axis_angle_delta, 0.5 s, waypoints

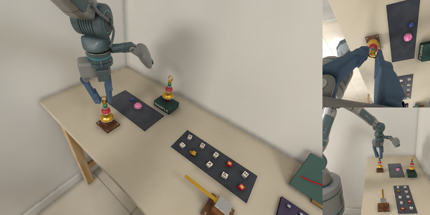R 499 163 129, 3 0 -100, 79 -61 2, 19. Camera 192 -191 503, 67 32 -66, 51 -86 10

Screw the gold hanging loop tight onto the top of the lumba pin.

position: -0.2 -0.1 0.0; rotation: -0.03 0.02 -1.00 17.0; gripper: 1.4
